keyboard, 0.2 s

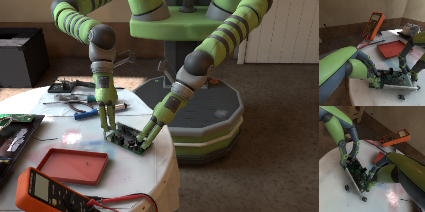R -150 557 814, 3 100 4, -3 4 -100, 10, tips 15 28 146, 23 54 144, 6 53 144. L -48 567 763, -48 87 14, 27 0 96, 27, tips 15 -19 147, 24 -58 144, 7 -65 142. Camera 604, -1 52 85, 100 2 0

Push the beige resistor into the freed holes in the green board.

R> x9 middle 0 -1 0 L> x15
